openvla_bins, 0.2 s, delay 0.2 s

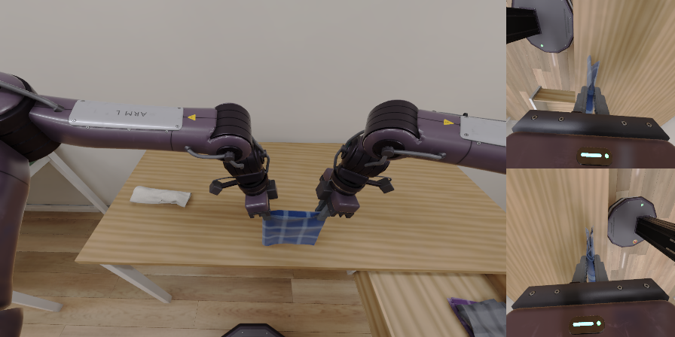R 184 121 514, -15 69 70, -2 71 -70, 13. L 36 120 515, 26 68 68, 1 -71 71, 12. Base. Head 0 45. Camera 1481, 0 -70 -71

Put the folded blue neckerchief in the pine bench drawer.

128 128 128 128 128 128 16 128 128 128 128 128 128 14 123 102 128 128 128
